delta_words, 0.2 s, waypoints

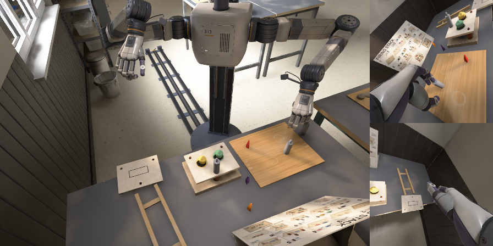R -208 436 707, 0 100 0, -38 0 -93, 0, tips 65 95 80, 23 81 105, 5 84 111, -13 79 106, -32 69 91. L 429 721 679, 0 100 0, 43 1 90, 38, tips 15 -21 124, 24 -73 125, 6 -74 125, -10 -40 66, -21 -39 60. Base. Camera 878, -6 71 70, 100 8 0

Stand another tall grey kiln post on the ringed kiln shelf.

R right 0 tipaway 0t500501500i501500500m500500500r500500500l500500500 L right 50 down 8 away 27 tipaway 1 cw 7 open 1t499499500i500501500m500500500r500500499l500500500 B500500500
